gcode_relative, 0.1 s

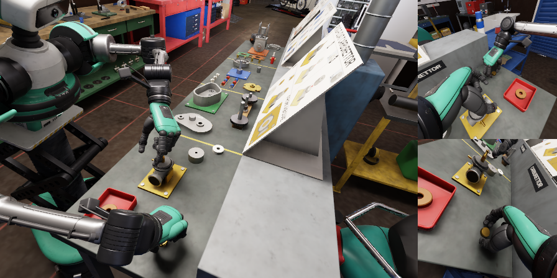R 638 -319 17, 0 -1 -100, 26 97 -1, 33, tips 15 23 124, 24 71 125, 7 71 125, -10 41 66, -21 39 60. L 546 -177 134, -24 -44 -87, -83 55 -5, 34, tips 14 -13 124, 15 -80 126, 6 -43 75, -10 -40 66, -21 -39 60. Camera 762 -558 537, -13 77 -62, 97 24 9

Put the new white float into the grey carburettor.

T1 G91 G1 X0.1 Y0.1 Z0.0 A0.0 B0.0 C0.0 S33.3
T2 G91 G1 X11.5 Y20.3 Z-0.3 A-0.7 B0.3 C1.9 S34.2
